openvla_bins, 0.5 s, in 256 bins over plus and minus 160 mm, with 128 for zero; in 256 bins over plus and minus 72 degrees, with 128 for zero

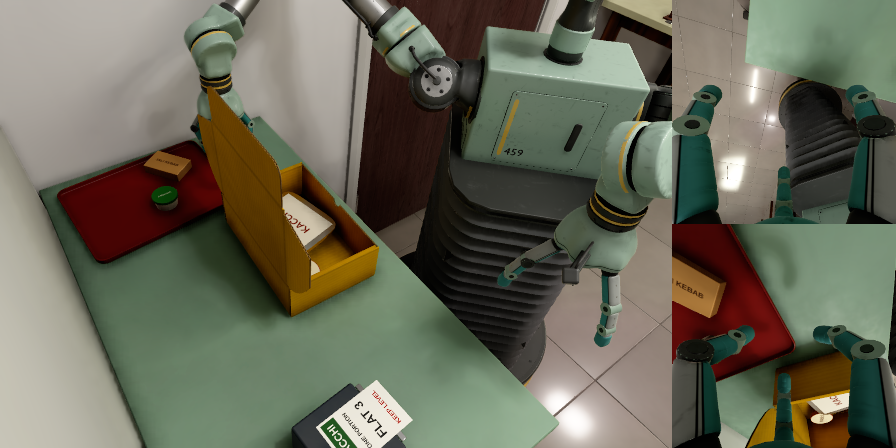R -235 -156 1064, -3 73 69, 95 23 -20, 75, tips 0 -46 147, 39 23 147, -39 23 147. L 325 92 705, -4 69 73, -98 -16 10, 142, tips 0 82 147, 71 -41 147, -71 -41 147. Base. Camera 768, 4 -69 -73

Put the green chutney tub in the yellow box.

55 162 83 132 118 118 136 128 128 128 128 128 128 128 128 128 127 128 128 128 128 128 255 128 128 128 128 128 128 128 128 128 128 128 128
